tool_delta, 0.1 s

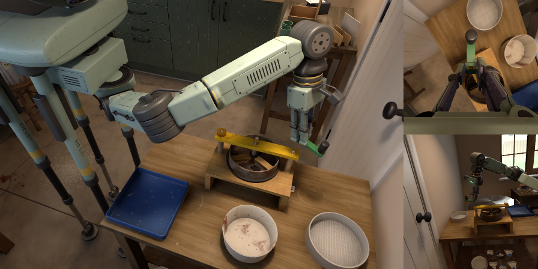R 263 503 500, 14 97 -18, -75 -1 -66, 23. Base. Camera 1541, -1 71 70, 100 1 0

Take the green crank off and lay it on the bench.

R527482523505500484492 B500500500
